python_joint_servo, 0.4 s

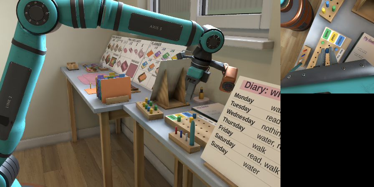R joints 31 18 86 9 89 32, 696 -346 123, -12 26 -96, 90 43 0, 12. Camera -9 -943 404, 60 75 -28, 78 -63 -2
arm.servo_j([0.547, 0.318, 1.498, 0.157, 1.562, 0.560])
arm.gripper.move(0.012)

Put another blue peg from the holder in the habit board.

arm.servo_j([0.626, 0.431, 1.377, 0.133, 1.576, 0.469])
arm.gripper.move(0.000)
